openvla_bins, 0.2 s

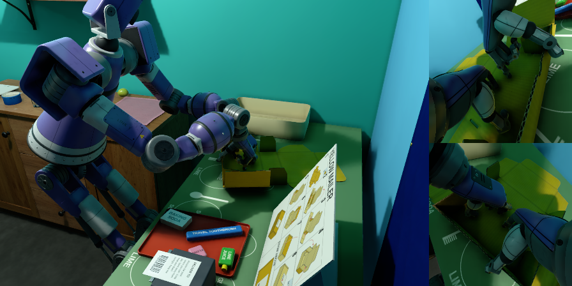R 68 76 1263, -47 74 49, 87 27 42, 67, tips 17 -9 122, 15 102 125, 6 43 74, -10 40 66. L 112 75 1345, -5 91 41, -75 -31 59, 39, tips 16 -8 109, 15 -80 110, 6 -44 74, -10 -40 66. Base. Camera 1461, -2 -88 -47

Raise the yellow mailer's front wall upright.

128 128 128 128 128 128 183 128 128 128 128 129 127 128 128 128 128 128 128 130 109 118 128 129 129 44 128 117 128 129 135 128 128 128 128 128 128 128 128 128 128
